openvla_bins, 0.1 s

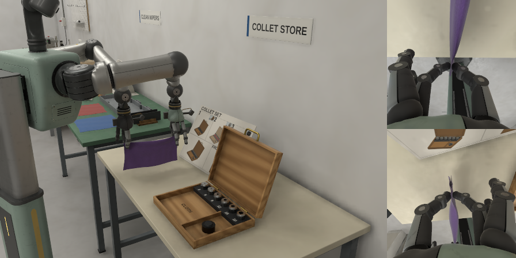R -89 38 1738, -1 94 33, 43 30 -85, 1, tips 0 -9 145, 23 78 145, 0 9 147, -23 78 145. L -310 72 1645, 1 94 34, 43 30 -85, 0, tips 0 9 145, 23 -78 145, 0 -9 147, -23 -84 143. Base. Camera 788, -1 -94 -34

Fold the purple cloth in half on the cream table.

127 129 131 128 128 128 0 128 128 128 128 128 128 128 128 128 128 128 128 127 129 131 128 128 128 0 128 128 128 128 128 128 128 128 128 128 128 128 128 128 128
